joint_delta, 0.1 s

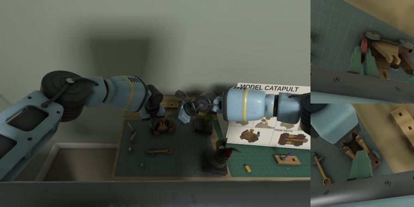R joints 85 34 -109 86 -78 26 -31, 509 -75 91, 22 61 -76, 95 -33 1, 0. L joints 91 -2 -125 58 105 -58 68, 497 9 44, -1 0 -100, 19 -98 0, 7. Torso joints 518. Base. Camera 90 -1 642, 68 0 -73, -1 -100 0

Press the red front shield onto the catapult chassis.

R499499501499501500499501 L498499500498500500499510 B500500500
